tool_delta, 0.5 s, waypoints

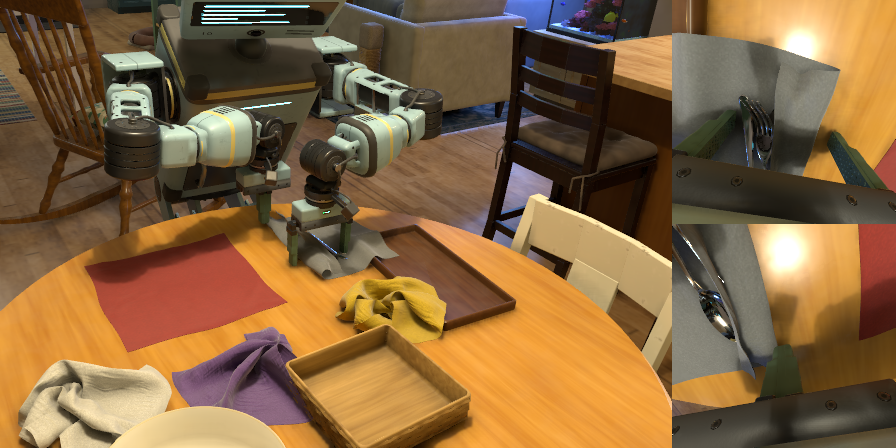R -129 691 1330, 1 100 0, -86 1 -50, 0. L -2 701 1197, 0 100 0, -87 0 -50, 110. Base. Camera 717, 2 47 88, 100 -5 0

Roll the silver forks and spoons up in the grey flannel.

R502465505500500500501 L500509500500500500491 B500500500
